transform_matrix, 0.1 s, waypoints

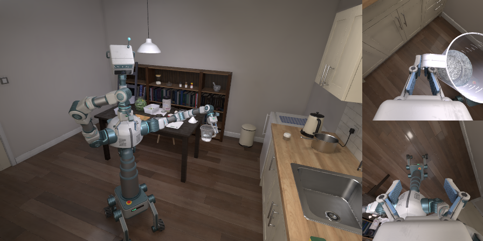R 437 -118 528, 0 0 -100, 0 -100 0, 96. L 403 640 314, 69 -19 -70, -22 -97 4, 6. Base. Camera 1369 -416 1022, -74 53 -40, 57 82 3
right matrix: 1.000 -0.001 -0.002 0.437 -0.001 -1.000 -0.002 -0.118 -0.002 0.002 -1.000 0.528; gripper: 0.096
left matrix: 0.687 -0.224 0.691 0.403 -0.127 -0.974 -0.190 0.640 0.716 0.043 -0.697 0.314; gripper: 0.006
base: 0.000 0.000 0.000

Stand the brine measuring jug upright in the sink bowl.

right matrix: 1.000 -0.001 -0.001 0.436 -0.001 -1.000 -0.001 -0.119 -0.001 0.001 -1.000 0.529
left matrix: 0.688 -0.223 0.691 0.402 -0.119 -0.973 -0.196 0.639 0.716 0.053 -0.696 0.316; gripper: 0.000
base: 0.031 0.014 -0.009
